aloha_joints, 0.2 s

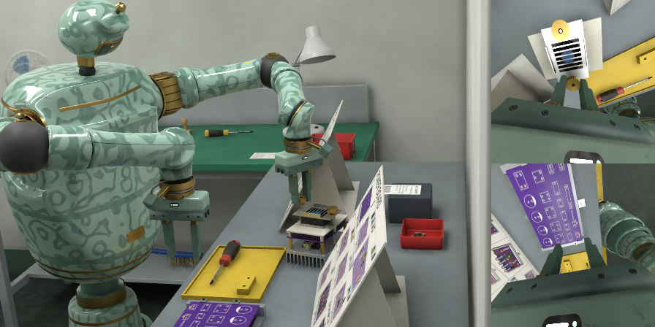R joints 112 36 -110 115 -110 90 -60, 421 -141 174, -1 -1 -100, -95 -32 1, 42. L joints 106 59 -108 113 119 -94 59, 436 287 145, -1 0 -100, -38 -92 0, 24. Torso joints 335. Base. Camera 1336 -1172 754, -56 78 -29, 82 56 -8
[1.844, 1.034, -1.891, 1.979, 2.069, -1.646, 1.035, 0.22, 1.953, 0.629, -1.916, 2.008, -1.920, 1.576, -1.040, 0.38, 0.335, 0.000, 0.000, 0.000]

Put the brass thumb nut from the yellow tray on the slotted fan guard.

[1.834, 1.032, -1.891, 1.975, 2.059, -1.638, 1.031, 0.00, 1.953, 0.629, -1.916, 2.008, -1.920, 1.576, -1.040, 0.38, 0.335, 0.000, 0.000, 0.000]
